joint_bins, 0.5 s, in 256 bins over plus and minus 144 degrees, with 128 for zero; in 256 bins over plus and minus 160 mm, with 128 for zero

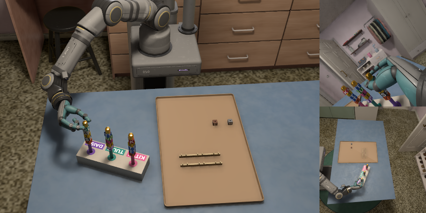R joints 48 56 5 69 -84 -69 142, 604 -248 1013, 48 87 -6, 88 -48 -1, 11, tips 12 23 104, 13 56 106, 5 36 61. Torso joints 514. Base. Camera 1371 -81 1852, -70 5 -71, 8 100 0

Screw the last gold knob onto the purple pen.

128 126 129 132 131 131 125 12 128 131 128 128 124 128 128 128 128 128 128 128 128
